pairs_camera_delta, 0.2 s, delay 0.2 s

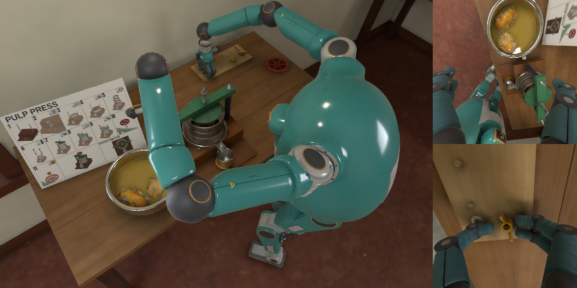R -54 -348 1548, -2 56 83, 56 70 -46, 32, tips 0 -25 129, 12 24 130, -12 24 130. L -146 -34 897, -2 56 83, -38 -77 51, 126, tips 0 88 137, 12 -87 139, -12 -87 139. Base. Camera 1104, 2 -56 -83

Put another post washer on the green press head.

R: position x=+0 y=+0 z=+0 rotation rx=+0.1 ry=+0.0 rz=+0.0 grip=-9 thumb thumb_x=+0 thumb_y=+5 thumb_z=+0 index index_x=+0 index_y=-5 index_z=+0 middle middle_x=+0 middle_y=-5 middle_z=+0 | L: position x=+0 y=+0 z=+0 thumb thumb_x=+0 thumb_y=-1 thumb_z=+1 index index_x=+0 index_y=+1 index_z=+0 middle middle_x=+0 middle_y=+1 middle_z=+0 | base forward=+0 left=+0 turn_left=+0.0
